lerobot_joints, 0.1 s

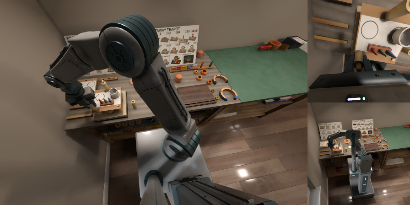R joints -43 27 21 97 -12 57 53, 329 439 989, 1 0 -100, 26 -96 0, 25. Torso joints 497. Base. Camera -10 139 1493, 51 -9 -86, -17 -99 0
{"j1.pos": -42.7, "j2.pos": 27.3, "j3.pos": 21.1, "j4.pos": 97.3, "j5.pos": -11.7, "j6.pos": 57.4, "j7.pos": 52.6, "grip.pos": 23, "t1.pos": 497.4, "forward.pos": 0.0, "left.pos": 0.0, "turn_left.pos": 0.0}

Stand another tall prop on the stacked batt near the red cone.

{"j1.pos": -42.7, "j2.pos": 27.2, "j3.pos": 21.1, "j4.pos": 97.4, "j5.pos": -11.7, "j6.pos": 57.3, "j7.pos": 52.6, "grip.pos": 36, "t1.pos": 497.4, "forward.pos": 0.0, "left.pos": 0.0, "turn_left.pos": 0.0}
